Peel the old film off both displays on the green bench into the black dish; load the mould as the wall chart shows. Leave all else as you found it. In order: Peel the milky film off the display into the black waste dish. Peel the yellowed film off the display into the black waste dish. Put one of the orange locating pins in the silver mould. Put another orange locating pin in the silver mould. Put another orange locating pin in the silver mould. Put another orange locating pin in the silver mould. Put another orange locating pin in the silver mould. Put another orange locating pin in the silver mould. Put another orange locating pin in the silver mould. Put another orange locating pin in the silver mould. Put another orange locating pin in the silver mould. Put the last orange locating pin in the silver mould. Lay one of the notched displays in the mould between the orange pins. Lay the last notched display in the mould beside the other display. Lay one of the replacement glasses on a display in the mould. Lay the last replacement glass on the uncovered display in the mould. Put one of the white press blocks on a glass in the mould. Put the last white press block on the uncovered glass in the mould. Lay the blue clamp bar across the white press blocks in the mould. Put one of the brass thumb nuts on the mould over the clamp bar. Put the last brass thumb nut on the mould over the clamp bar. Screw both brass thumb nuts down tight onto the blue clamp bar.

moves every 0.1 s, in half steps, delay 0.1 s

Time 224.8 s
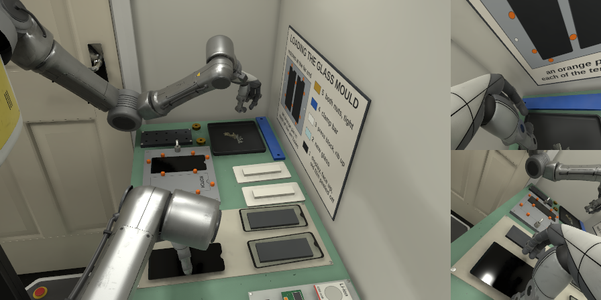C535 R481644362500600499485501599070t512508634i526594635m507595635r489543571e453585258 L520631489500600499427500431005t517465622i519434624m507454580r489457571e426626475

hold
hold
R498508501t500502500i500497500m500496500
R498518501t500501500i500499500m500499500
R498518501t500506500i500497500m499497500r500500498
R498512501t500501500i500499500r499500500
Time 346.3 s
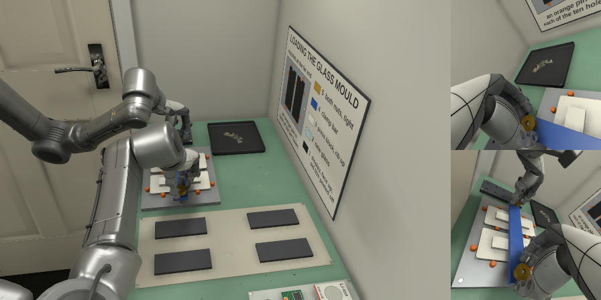C535 R475641406500600500533500594027t515528634i525572635m507571636r489543571e457596295 L467641460500600500444500417028t515473635i526429636m507428636r489456571e380638449

R498498501500506500500t500499500i500495500m500495500 L497498499500506500500t500499500i500506500m500505500
R498498501500506500500t500499499i500500499 L500498500501506497500t500498500m500501500
R499500498500508500500t502518495i499493497m500493497r500500499 L500498500501510497500t502483495i499507498m500507496r500500499
R499498498501524497500t504534488i498486495m499488494r500500497 L497498499500526500500t504468488i497513495m499514493r500500497e481494527
R499498498501544497500t506544481i497480493m499482491 L497498499500544500500t505459482i497517493m499518491
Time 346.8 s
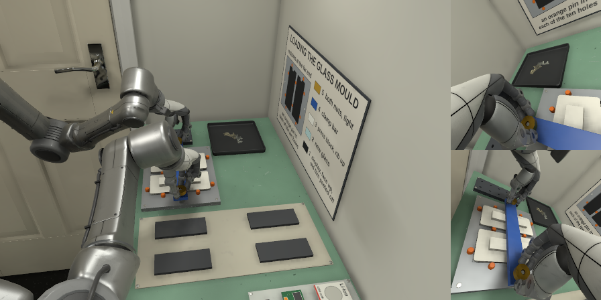C535 R475641406500600500543500590021t515530634i526567635m507568635r489544570e456599296 L467641460500600500435500424020t515470634i525435635m507433635r489456570e377638452

R500498500500554500500t505542482r500500497 L498498501500552500500t505460483r500500497
R500498500500556500500t505540482r500500497 L498496501500554500500t505461482i497517492m499518491r500500497
R500498500499556498500t505540482m499481491r500500497 L498496501500556500500t504462483i497516493r500500497
R502498499499556498500t505539483i497483493m499482491r500500497 L499496503499556498500t504464485i497515494m499517492r500499497
R502498499499556498500t504537484m499483492r500501497 L499496503499556498500t504465485r500499497
